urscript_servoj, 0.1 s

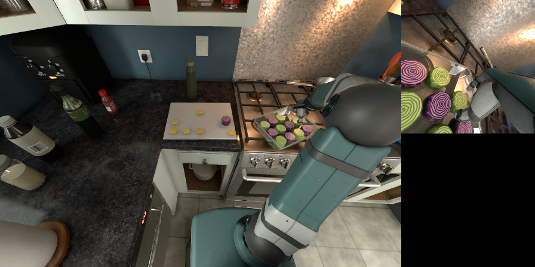R joints 33 20 102 19 -20, 557 -318 1018, -6 -20 -98, 96 -30 1, 35, tips 15 13 125, 15 81 125, 6 43 74. Torso joints 592. Base. Head 0 50. Camera 17 173 1539, 64 0 -77, 0 -100 0
servoj([0.5741, 0.3495, 1.7833, 0.3275, -0.3446])
rq_move(163)
set_thumb([0.015, 0.013, 0.125])
set_index([0.015, 0.081, 0.125])
set_middle([0.006, 0.043, 0.074])
set_torso([0.592])
set_base([0.000, 0.000, 0.0000])
set_head([0.0016, 0.8728])

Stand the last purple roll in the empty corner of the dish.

servoj([0.5310, 0.2870, 1.7752, 0.4075, -0.3221])
rq_move(150)
set_thumb([0.015, 0.009, 0.124])
set_index([0.015, 0.084, 0.125])
set_base([0.000, 0.000, -0.0001])
